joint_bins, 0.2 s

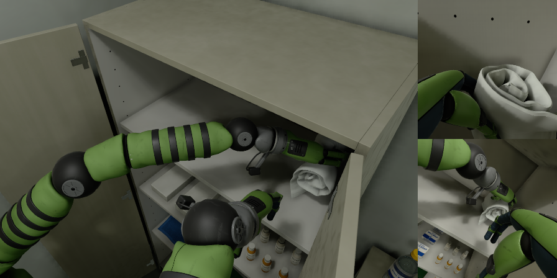R joints -41 -15 -19 110 -45 52 31, 501 -270 1360, 14 0 -99, 99 0 14, 90, tips 15 -11 143, 23 93 144, 6 94 143. L joints -39 57 -4 45 12 19 -83, 812 -275 1355, 83 -15 -54, 0 97 -26, 49, tips 15 -9 146, 23 -73 144, 6 -72 144. Torso joints 535. Camera 209 -428 1924, 54 50 -68, 66 -75 -3

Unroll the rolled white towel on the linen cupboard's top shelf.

128 128 128 128 128 128 128 193 128 128 128 128 128 128 128 128 128 154 118 166 162 131 99 105 73 128 128 128 128 128 128 128 128 128 128
